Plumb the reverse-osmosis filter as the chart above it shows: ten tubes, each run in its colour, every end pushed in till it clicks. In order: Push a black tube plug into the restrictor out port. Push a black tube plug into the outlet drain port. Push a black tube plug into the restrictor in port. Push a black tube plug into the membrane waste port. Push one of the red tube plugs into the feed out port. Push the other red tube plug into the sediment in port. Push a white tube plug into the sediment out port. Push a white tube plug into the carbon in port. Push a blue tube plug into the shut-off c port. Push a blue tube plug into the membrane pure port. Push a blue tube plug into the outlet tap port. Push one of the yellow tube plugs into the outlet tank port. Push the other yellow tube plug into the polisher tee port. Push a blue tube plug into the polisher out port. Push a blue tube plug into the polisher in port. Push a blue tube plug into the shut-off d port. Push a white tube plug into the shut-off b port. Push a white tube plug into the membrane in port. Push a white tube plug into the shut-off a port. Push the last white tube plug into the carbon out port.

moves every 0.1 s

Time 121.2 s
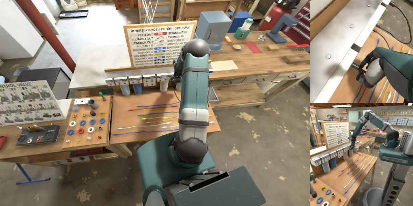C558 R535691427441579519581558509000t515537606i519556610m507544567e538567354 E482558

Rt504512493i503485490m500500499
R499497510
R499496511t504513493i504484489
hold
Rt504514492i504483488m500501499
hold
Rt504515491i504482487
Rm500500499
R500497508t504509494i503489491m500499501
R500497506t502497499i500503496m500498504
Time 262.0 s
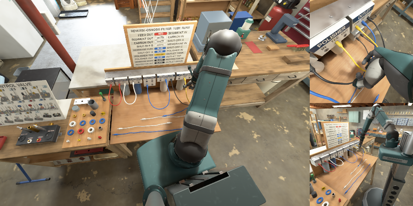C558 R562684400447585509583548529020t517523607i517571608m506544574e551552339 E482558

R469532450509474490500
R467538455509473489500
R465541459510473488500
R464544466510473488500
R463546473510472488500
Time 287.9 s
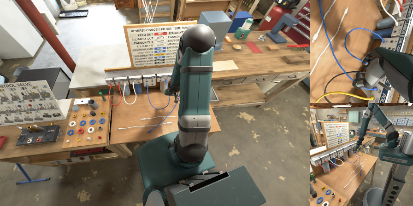C558 R536689388557580521423543547019t517523607i517571608m507543574e531550340 E482558

R466531461504527519500
R466532460503526519500
R467532459503526520500
R466533459502525521500
R466533459501524522500
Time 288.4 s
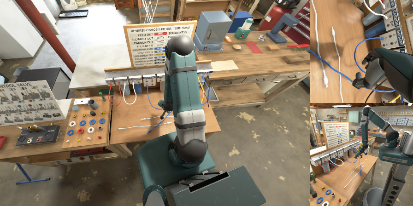C558 R519706366532595504443515581020t517523607i517571608m507543574e520563350 E482558

R467533458500523523500
R468532459500522523500
R471529462499518521500
R474526466498515519500
R478522472498512517500
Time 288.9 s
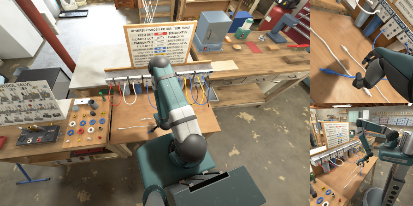C558 R503722347495600498472501596020t517523607i517571608m507543574e504590357 E482558

R481519476498509514500
R485515481498504509500
R489511486499500505500
R493506492
R496503496
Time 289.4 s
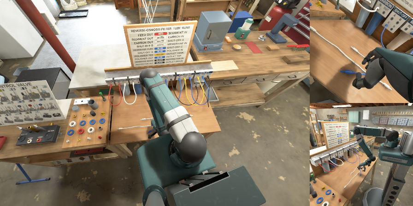C558 R496729338481598496479500598020t517523607i517571608m507543574e494604355 E482558

R498501499
R499500499500500500500
R500500500
hold
hold
hold
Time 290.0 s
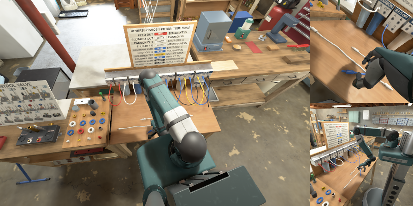C558 R495729338480598496479500598020t517523607i517571608m507543574e493604355 E482558

R496508499500499500500t500505500i500495500
R492517498500497500500
R490524498500497501500i500495500
R491526498500498501500i500495500
R495522499t500501500i500495500
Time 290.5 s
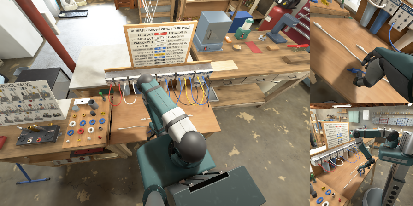C558 R492738337479598495476500597012t517528607i517566608m507543574e490612353 E482558

R498516500500499500500t500497500i501495500
R500509500i501495500
Ri501495500
Ri501495500
Ri500495500
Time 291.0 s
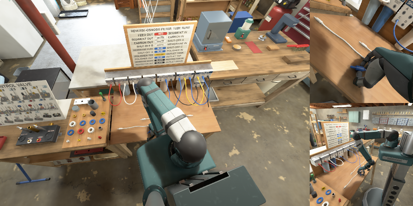C558 R491742337480598495475500597009t517527606i519558608m507543574e489616353 E482558

Ri500495500
Ri500495500
Rt500502500i501498499
Rt501510497i502492495m500500498
Rt501517493i503487490m500500497
